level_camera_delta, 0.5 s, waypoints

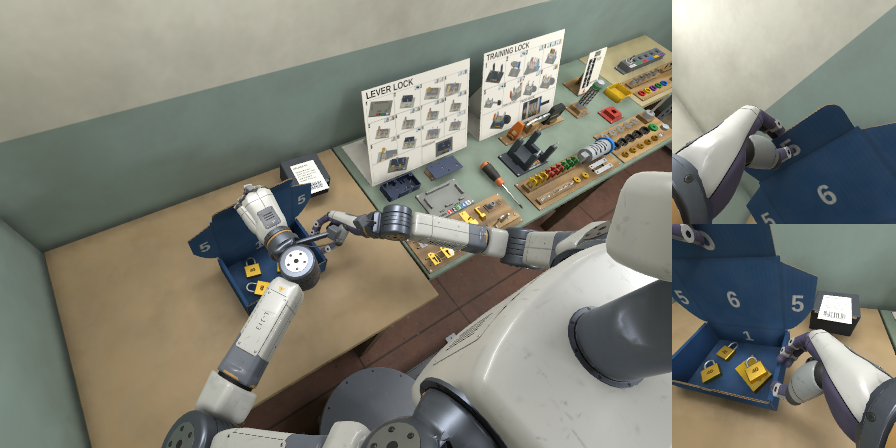R 60 852 470, -53 77 -35, -51 5 86, 30, tips 15 24 124, 24 70 125, 6 70 125, -10 40 66, -21 39 60. L -103 685 476, -43 67 61, 39 74 -55, 0, tips 15 -41 124, 23 -55 125, 7 -54 126, -10 -40 58, -21 -41 53. Base. Camera 934, 10 84 53, 99 -12 0

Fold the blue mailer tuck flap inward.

R501513500501500498502t485498499i500500500m500500500r499500500l500500499 L498523500533500523500t504468484i498516493m497518489r500499498l500499498 B500500500
